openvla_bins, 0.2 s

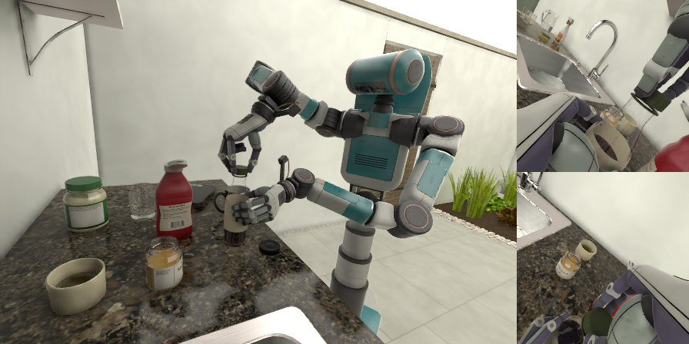R -48 -10 600, -7 96 26, -91 4 -42, 29, tips 14 21 122, 24 64 123, 5 66 123, -8 30 73, -17 32 64. L -54 83 628, -98 18 -3, -8 -26 96, 55, tips 15 -11 123, 21 -81 123, 4 -81 123, -12 -81 120, -28 -78 107. Camera 355, 7 -96 -26

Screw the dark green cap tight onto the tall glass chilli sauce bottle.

128 128 129 124 196 146 39 128 128 128 128 128 128 128 128 128 128 127 126 128 128 126 128 128 128 128 128 128 110 128 128 128 128 128 128 128 128 128 128 128 128 128 128 128
